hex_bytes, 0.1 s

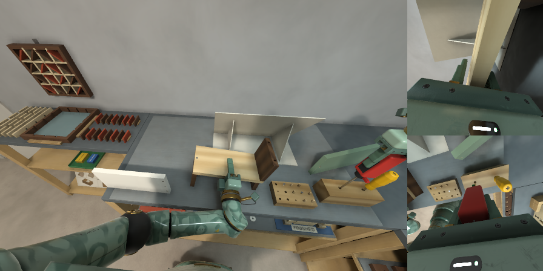R 529 377 248, -1 100 0, 100 1 -9, 42. L 102 519 338, 5 -1 100, -16 99 1, 36. Base. Head 5 46. Camera 626, 0 72 70, 100 0 0

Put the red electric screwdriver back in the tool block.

7FF7FC829800800800B6A800800800800800800AC6800800800800800
